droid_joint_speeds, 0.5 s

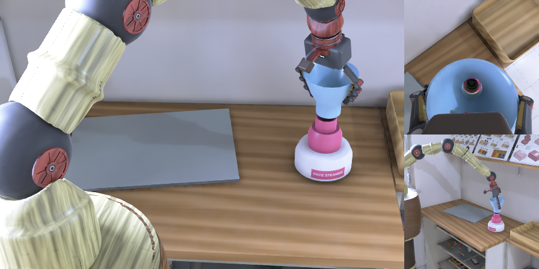R joints 30 52 16 63 1 33 -1, 745 -400 197, 23 -12 -96, -49 -87 -1, 110. Torso joints 414. Base. Camera -569 -384 1013, 80 18 -58, 19 -98 -5

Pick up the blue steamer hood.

[0.00, 0.03, -0.01, -0.02, 0.00, 0.04, 0.00, 0.22, 0.000, 0.000, 0.000, 0.000]
